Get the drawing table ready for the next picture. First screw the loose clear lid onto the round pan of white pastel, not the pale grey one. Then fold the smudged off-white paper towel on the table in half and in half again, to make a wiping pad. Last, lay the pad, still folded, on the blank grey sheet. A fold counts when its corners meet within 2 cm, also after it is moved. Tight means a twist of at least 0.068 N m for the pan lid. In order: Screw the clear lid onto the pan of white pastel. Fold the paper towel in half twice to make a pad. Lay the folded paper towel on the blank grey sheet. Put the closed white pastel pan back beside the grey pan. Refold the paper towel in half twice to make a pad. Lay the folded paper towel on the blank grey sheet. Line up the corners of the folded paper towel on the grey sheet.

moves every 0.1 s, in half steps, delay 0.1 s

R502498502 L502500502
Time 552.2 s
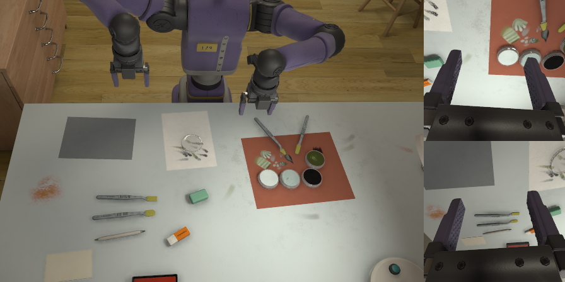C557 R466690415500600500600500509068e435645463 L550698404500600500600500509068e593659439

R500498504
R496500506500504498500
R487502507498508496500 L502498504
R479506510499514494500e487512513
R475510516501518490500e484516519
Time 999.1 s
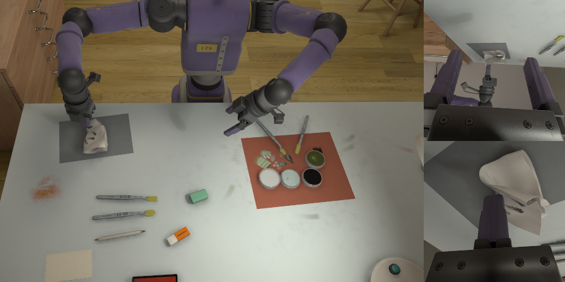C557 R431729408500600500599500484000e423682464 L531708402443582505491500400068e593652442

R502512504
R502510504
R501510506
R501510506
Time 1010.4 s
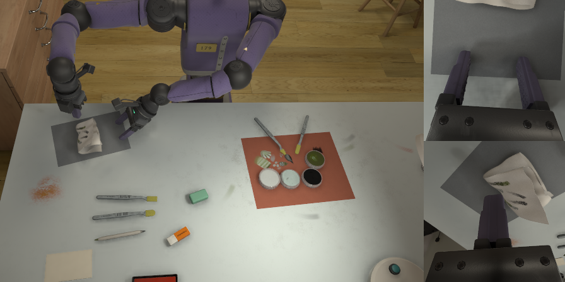C557 R424723412500600500597500475000e422679468 L452739411433570477468500595050e538690432

hold
hold
R502500496
R505502488500498500500
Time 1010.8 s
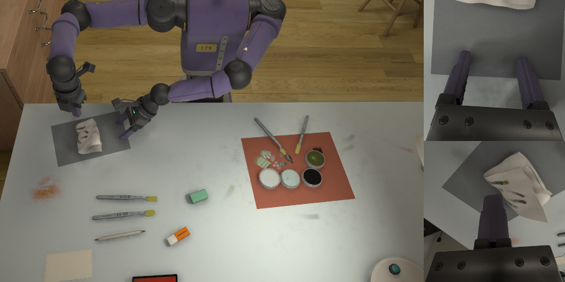C557 R425722411500600500597500474000e422679467 L452739411433570477468500595050e538690432

R506508476500494500500
R507510464500492500500
R508510458500492500500
R508512457498492502500
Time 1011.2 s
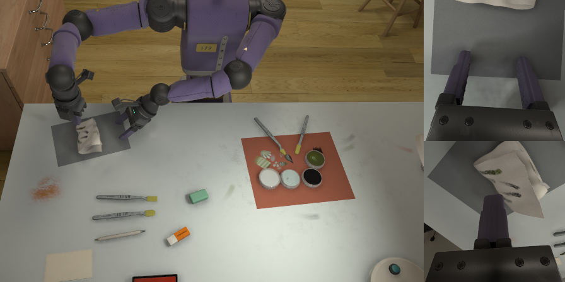C557 R426724403501600501598500479000e425684459 L452739411433570477468500595050e538690432

R507514460498492502500
R507514468500494500500
R506516480500496500500
R505516490
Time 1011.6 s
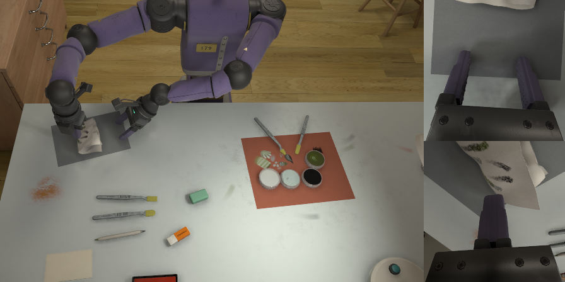C557 R427728396500600501599500484000e428687452 L452739411433570477468500595050e538690432

R506516499
R506518503
R506516504
R506514504
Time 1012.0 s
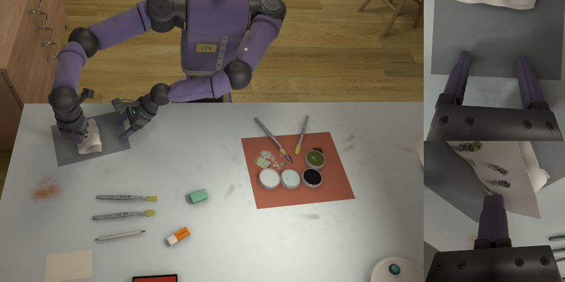C557 R427732395500600500599500484000e429688452 L452739411433570477468500595050e538690432

R506512504
R506512504
R504510502
R502510502
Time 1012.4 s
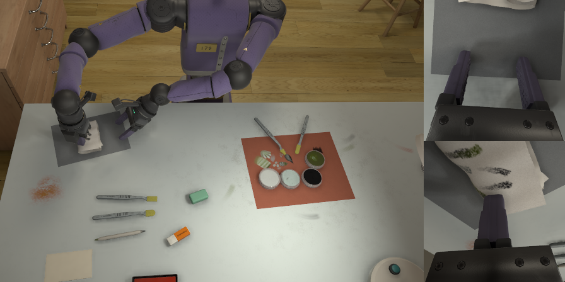C557 R428735395500600500599500484000e429689452 L452739411433570477468500595050e538690432

R502508502
hold
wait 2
R504500504
R506500504498498500500
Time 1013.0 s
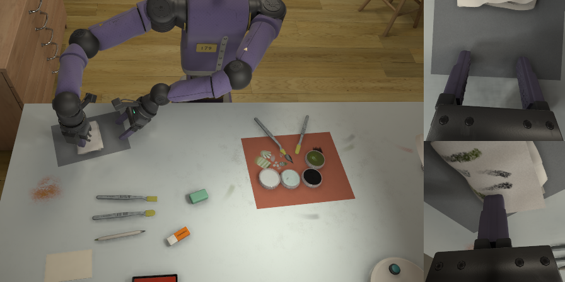C557 R428737395500600500599500484000e429690452 L452739411433570477468500595050e538690432

R505500506
R507500509500496500500
R509500507
R509500507500498500500
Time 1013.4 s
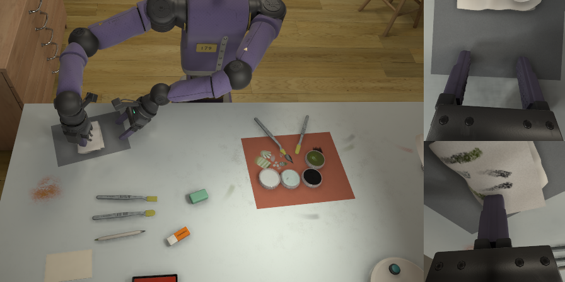C557 R429737396500600500599500486000e428689453 L452739411433570477468500595050e538690432

R507498507500498500500
R504498504500498500500
hold
hold
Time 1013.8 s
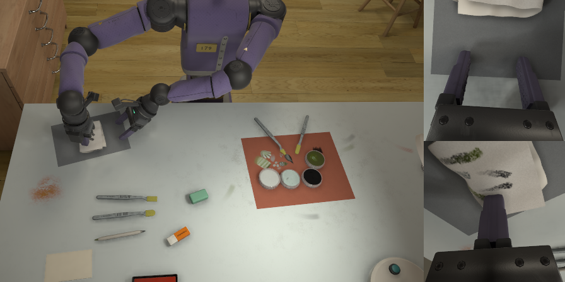C557 R430737397500600500599500487000e428689453 L452739411433570477468500595050e538690432

R502500504
hold
R502502502
R500504502
R500506502
R500506502
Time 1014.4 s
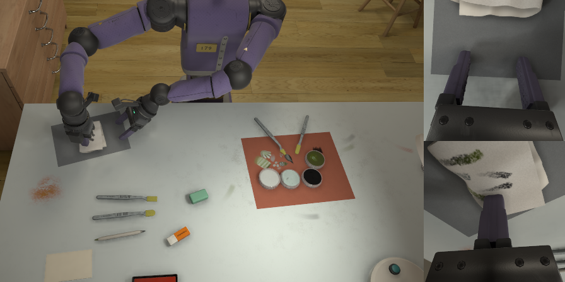C557 R430738397500600500599500487000e428690453 L452739411433570477468500595050e538690432

hold
R502502502
hold
hold
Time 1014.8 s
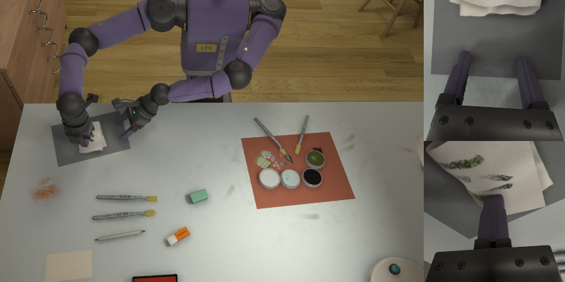C557 R430739397500600500599500487000e428690453 L452739411433570477468500595050e538690432

R502498502
R502494502
R504490502
R504486502
R502482504
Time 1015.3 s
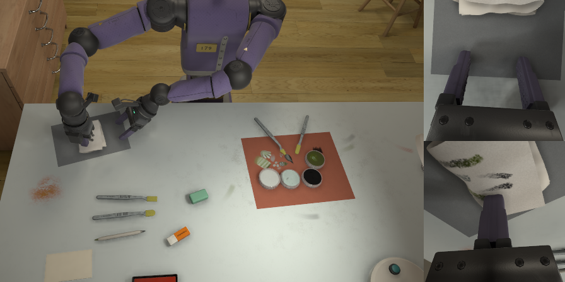C557 R430737397500600500599500487000e428689453 L452739411433570477468500595050e538690432

R499480508500502500500
R499478514500506500500
R500476520500508500500
R500474528500510500500
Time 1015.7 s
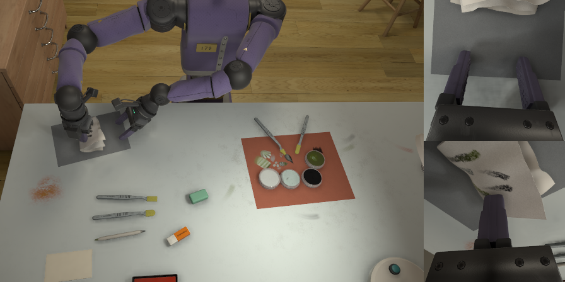C557 R429732399500600500599500484000e427687456 L452739411433570477468500595050e538690432

R497472532500512500500
R497472534500514500500
R497472534500514500500
R497474532500512500500
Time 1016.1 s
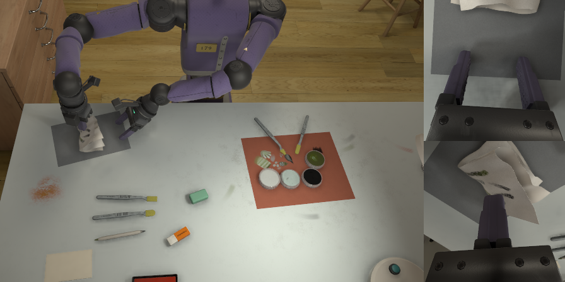C557 R428726406500600500597500474000e424683462 L452739411433570477468500595050e538690432

R498476528500512500500
R498482522500508500500
R501488514500504500500
R501494508
